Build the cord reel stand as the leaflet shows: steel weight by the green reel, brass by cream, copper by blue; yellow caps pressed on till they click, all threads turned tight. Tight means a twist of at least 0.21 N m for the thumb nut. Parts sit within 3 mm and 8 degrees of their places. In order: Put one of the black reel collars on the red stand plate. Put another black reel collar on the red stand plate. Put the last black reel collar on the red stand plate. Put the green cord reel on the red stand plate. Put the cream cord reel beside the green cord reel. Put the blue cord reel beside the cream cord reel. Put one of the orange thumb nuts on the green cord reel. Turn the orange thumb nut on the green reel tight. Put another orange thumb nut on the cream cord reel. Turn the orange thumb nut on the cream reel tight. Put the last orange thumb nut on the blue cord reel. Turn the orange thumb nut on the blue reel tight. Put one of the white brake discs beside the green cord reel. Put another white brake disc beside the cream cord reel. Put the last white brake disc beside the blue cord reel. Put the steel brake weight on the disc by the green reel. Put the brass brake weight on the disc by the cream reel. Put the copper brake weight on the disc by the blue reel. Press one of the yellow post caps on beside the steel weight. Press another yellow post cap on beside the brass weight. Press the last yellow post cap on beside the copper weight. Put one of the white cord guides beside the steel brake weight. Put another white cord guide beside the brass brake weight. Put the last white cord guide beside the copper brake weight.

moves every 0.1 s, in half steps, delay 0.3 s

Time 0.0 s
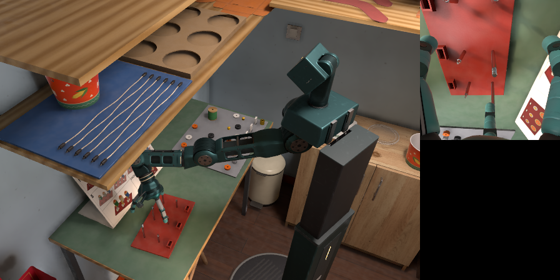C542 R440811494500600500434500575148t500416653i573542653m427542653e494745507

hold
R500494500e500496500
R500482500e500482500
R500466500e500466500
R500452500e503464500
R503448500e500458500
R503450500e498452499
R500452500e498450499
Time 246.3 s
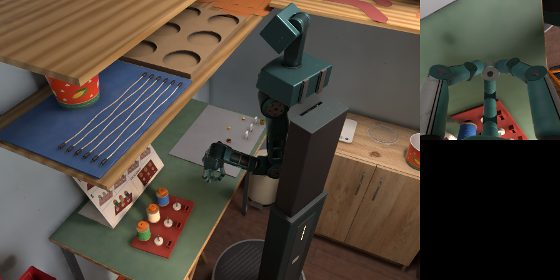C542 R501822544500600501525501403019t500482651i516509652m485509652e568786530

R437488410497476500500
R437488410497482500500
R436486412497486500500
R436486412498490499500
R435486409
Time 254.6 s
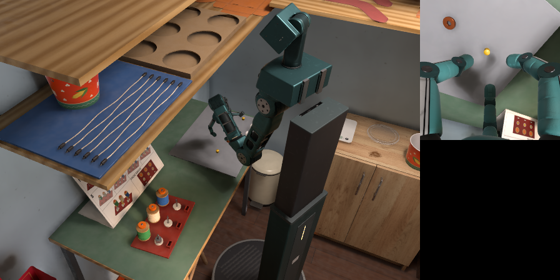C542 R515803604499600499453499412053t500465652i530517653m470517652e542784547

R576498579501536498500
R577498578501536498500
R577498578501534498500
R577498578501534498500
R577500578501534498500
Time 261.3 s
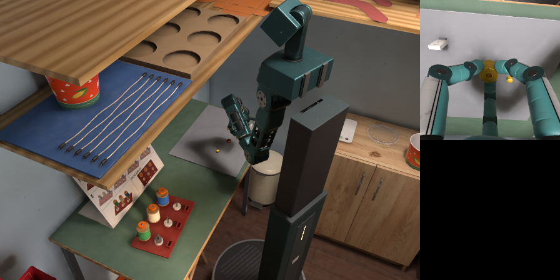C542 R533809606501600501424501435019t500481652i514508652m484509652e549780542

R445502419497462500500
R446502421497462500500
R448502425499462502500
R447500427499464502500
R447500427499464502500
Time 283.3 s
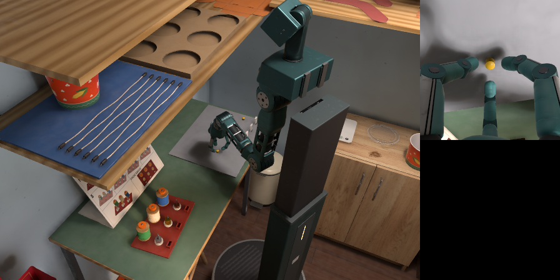C542 R509828604500600500536500407037t500474652i523513652m477513652e553781534

R500504500t500505500i496498500m504498500
Rt500505500i496498500m504498500
Rt500505500i496498500m504498500
Rt500505500i496498500m504498500
Rt500505500i496498500m504498500
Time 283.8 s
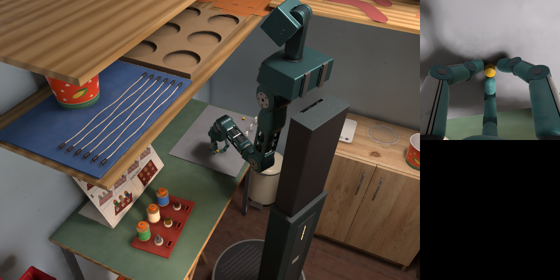C542 R509832604500600500536500407023t500482652i517510652m483510652e553781534

Rt500505500i496498500m504497500
Rt500502499i497499499m503498499
Rt500507496i490494494m510494494
Rt500512492i483490489m516491489
Rt500514492i481489488m519489488
hold
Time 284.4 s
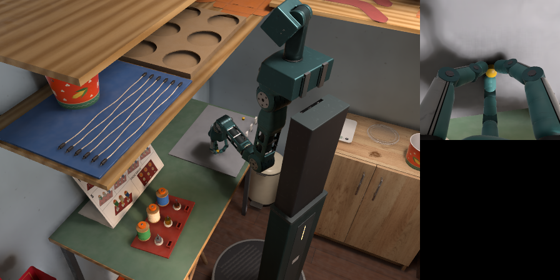C542 R509832604500600500536500407013t500487653i514508653m486508653e553781533

R498494496
R494478488
R487466471
R473466441
R462470419
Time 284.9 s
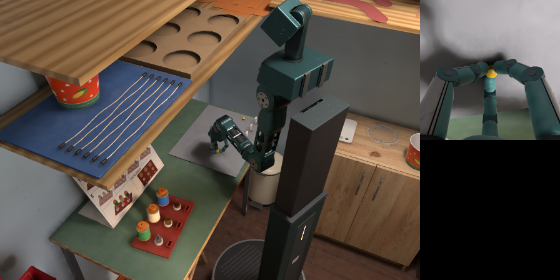C542 R509832603500600500536500407010t500489651i513507652m488507652e553781533

R458476408
R457482402
R455484401
R454488403
R454490403
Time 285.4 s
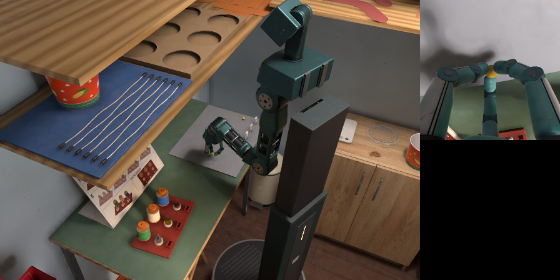C542 R502824590500600501536501407010t500489651i513507652m488507652e557781529

R453490402
R454488400
R454488400
R454490400
R453490402
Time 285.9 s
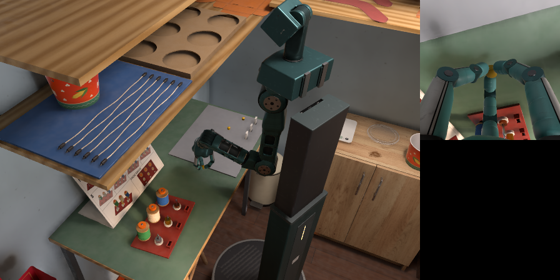C542 R489820561500600501536501407010t500489651i513507652m488507652e557781529

R453490402
R454490400
R455488401
R454488403
R453488402
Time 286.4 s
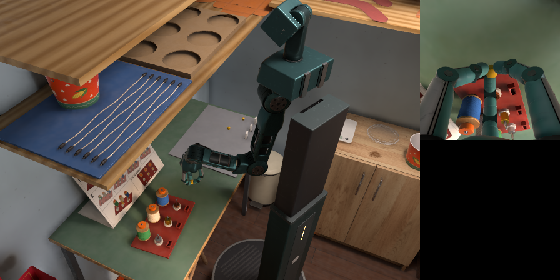C542 R477817534500600501536501407010t500489651i513507652m488507652e545780528

R455490401
R455490401
R454488403
R454490403
R457494402
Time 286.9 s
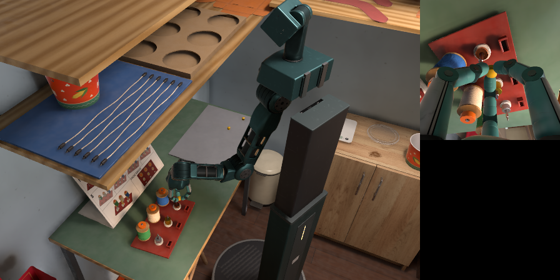C542 R466814510500600501535501407010t500489651i513507652m488507652e528775517

R456496404
R460500412
R467508427
R475514445
R486516468t500512494i481490488m519491488
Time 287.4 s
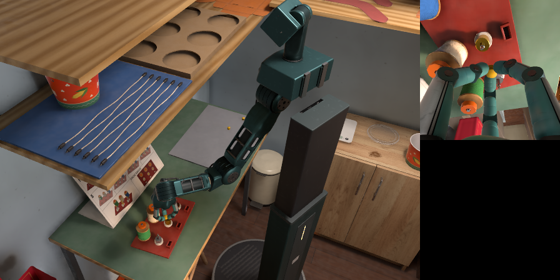C542 R452812482500600501535501407010t500489651i513507652m488507652e513763501

R495514486
R500508497i481490488m519491488
R500502500i481490488m519491489
Ri481490488m519491489
Ri481490488m519491489
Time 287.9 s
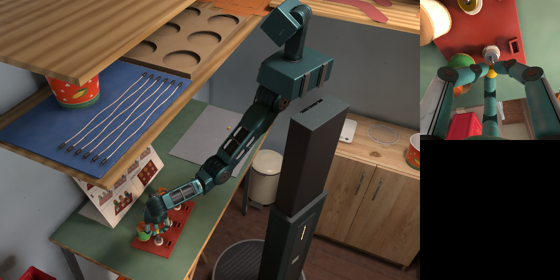C542 R447816469500600501535501407010t500489651i513507652m488507652e505753492

R500504500i481490488m519491489
R500512500i481490488m519491489
R500516500i481490488m519491489
R500516500i481490488m519491489
R500512500i481490488m519491489
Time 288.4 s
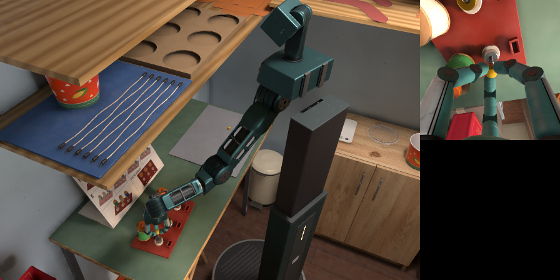C542 R446816469500600500536500407010t500489651i512507652m488507652e505753492

Ri481490488m519491489
Ri481490488m519491488
Ri481490488m519491488
Ri481490488m519491489
R500502500i481490488m519491489
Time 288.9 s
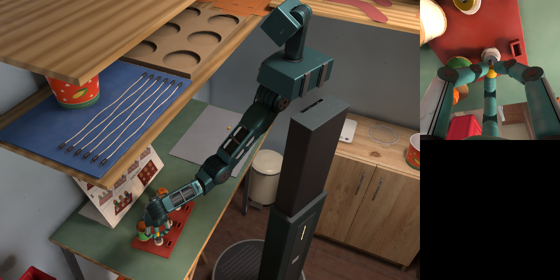C542 R447820469500600500536500407010t500489651i512507652m488507652e505752491

R500508500i481490488m519491489
R500514500i481490488m519491489
R500516500i481491488m519491488
R500516500i481491489m519491489
R500516500i481491489m518491489
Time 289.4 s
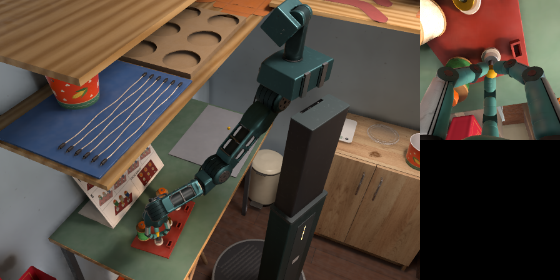C542 R447820469500600500536500407010t500489651i512507652m488507652e505752491

Ri481491489m518492490
Ri481491489m518492490
Ri481491489m517492490
R500510500i481491489m517492490
R500504500i481491489m517492490
R500500500i481491489m517492490
R500498500i481491489m518492490
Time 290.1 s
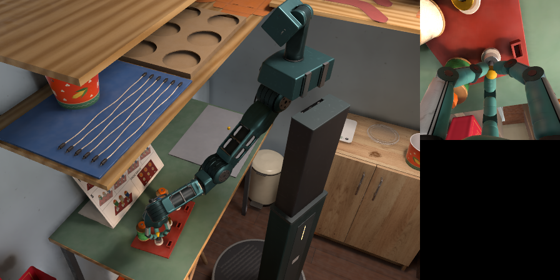C542 R446821469499600500535500407009t500489651i512507651m489507651e504751491

R500496500i481491489m518492490
R500496500i481490489m518492490
Ri481490488m519491489
Ri481490489m519491489
Ri481490489m519491489
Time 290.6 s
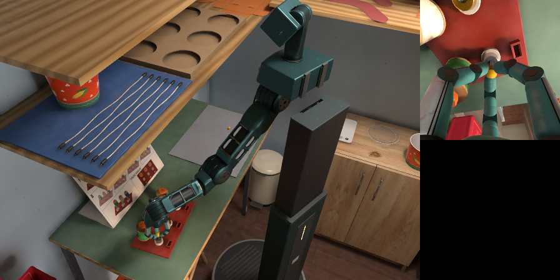C542 R447821469500600500536500407010t500489652i512507652m488507652e505752491

Rt500507497i488494494m512495494
R500500500t500501499i498499499m502499499
R500502500t500499500i501500500m499500500
Rt500499500i501501500m499501500
Rt500498500i501501500m498501500
Rt500498500i502501500m498501500
Rt500496499i503502499m497502499
Rt500497500m498501500
Rt500496500i501501500
hold
Rt500498501i500500501
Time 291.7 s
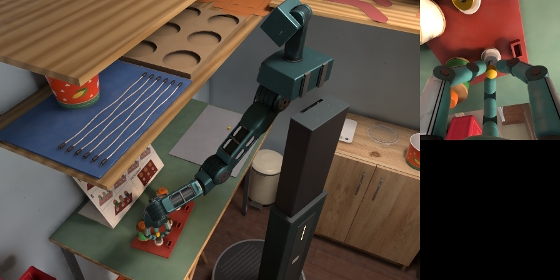C542 R446821468500600500536500407019t500484652i516509652m484509652e505752491

Rm499500500
Rt500499500
hold
R502498501t500498500i501501500m499501500
R503478502t500493500i506504500m494504500
R504452508t500493500
R514444535500498500500i505503500
R528454567500496500500
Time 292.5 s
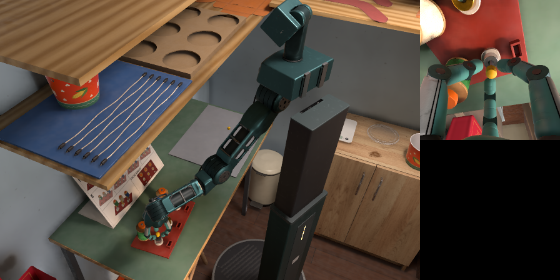C542 R447820469500600500535500407025t500479652i518510652m482510652e505752491

R541470591500496500500t500499500m499501500
R544486600498496499500
R544498606501496498500
R546504604
R545506602
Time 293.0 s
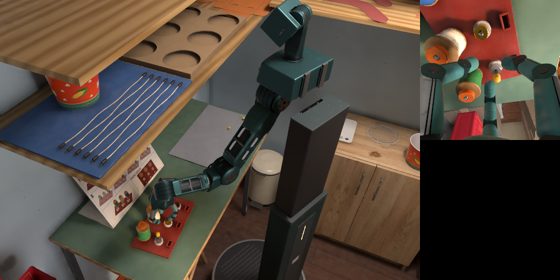C542 R452809480499600500538500407038t500473652i524514652m477514652e513763501

R544508603
R544510603501504498500
R545512602501506498500
R544510600500508500500
R542510599502510501500
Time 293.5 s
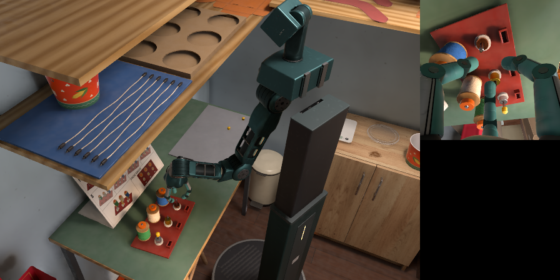C542 R464810508499600500539500408039t500472652i524514652m476514652e528775517

R544510600503512500500
R544510600501514498500
R542510602500514500500
R542510602502516501500
R545510602503518500500
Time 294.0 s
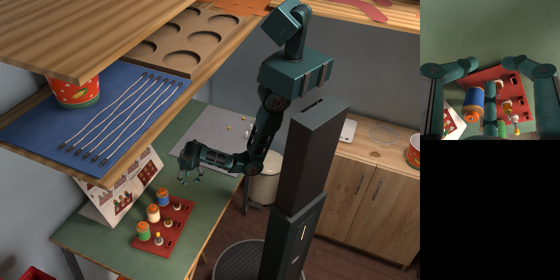C542 R477812538500600499530500405039t500472652i524514652m476514652e542780528

R544510600503518500500
R542510602503518500500
R542510602503516500500
R542510602501516498500
R544510600501514498500
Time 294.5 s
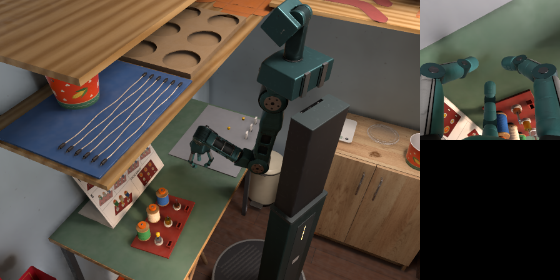C542 R488815565499600499515499401039t500472652i524514652m476514652e550781531

R542508602503514500500
R542508602503512500500
R542508602503508500500
R542510602502506501500
R541510604502506501500
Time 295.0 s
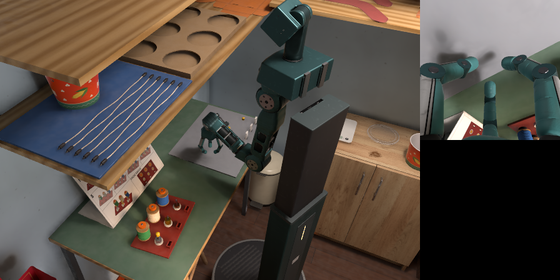C542 R499818590500600499503499400039t500472652i524514652m476514652e550780534

R541508604
R541508604
R540510602
R541512601501498498500
R542512599501496498500
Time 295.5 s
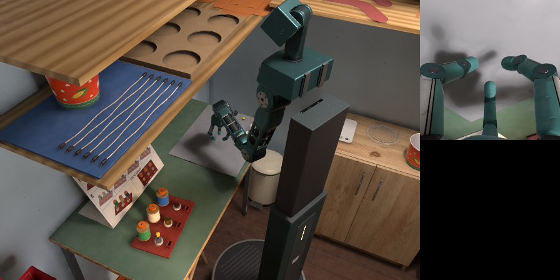C542 R512820619499600499497499400039t500472652i524514652m476514652e546779546

R535514589503494500500
R528514574
R520514551503496500500
R511512530
R503508512
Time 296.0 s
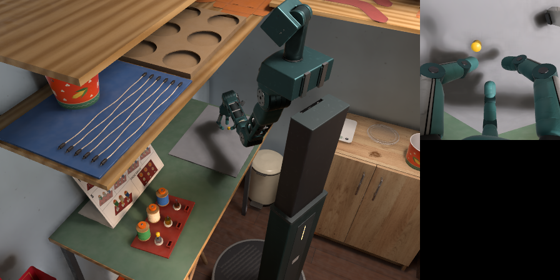C542 R523824644500600499500499400039t500472652i524514652m476514652e544773564

hold
R500500500500500500500
hold
Rt500501500i499499500
R500510500t500505500i496497500m504498500
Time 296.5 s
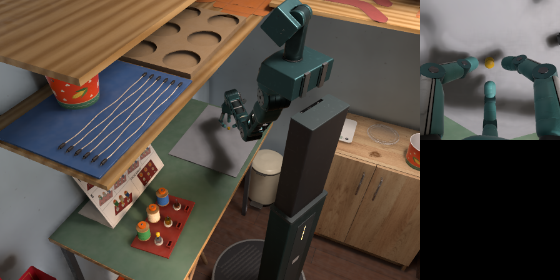C542 R525826650500600500501500400039t500472652i524514652m476514652e544770569

R499524502
R497528500t500504500i496497500
R498524499t500504500i496497500m504498500
R500516500t500504500i496497500m504498500
Rt500504500i495497500m504498500
Rt500504500i495497500m504498500
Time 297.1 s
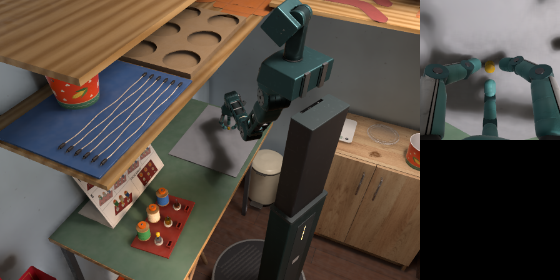C542 R525830651500600500501500400030t500477652i520512653m479512652e544770570

Rt500504500i495497500m504498500
Rt500504500i495497500m504498500
Rt500504500i495497500m504498500
Rt500501500i499499499m501500500
Rt500505497i492495495m508496496
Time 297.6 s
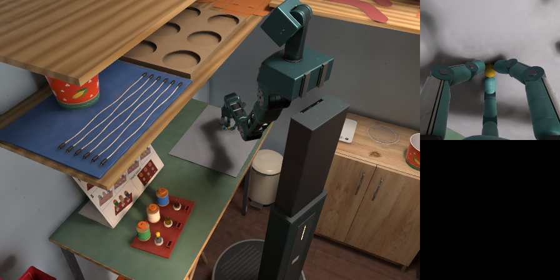C542 R525832651500600500501500400017t500483652i513508653m485509652e544770570

Rt500511494i485491490m515492491
Rt500515492i481489487m519489488
Rt500514493
Rt500513493i482490489
R498498496
